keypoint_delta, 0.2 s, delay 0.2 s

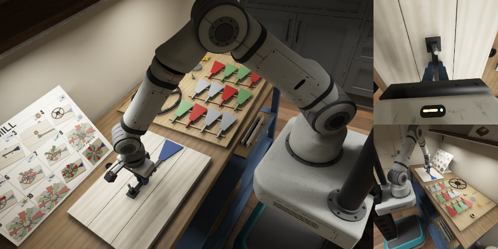R -239 713 489, -6 99 9, -83 -10 55, 13. Base. Camera 744, -9 70 71, 99 13 0

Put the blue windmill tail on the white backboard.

R500500502509501490491499502
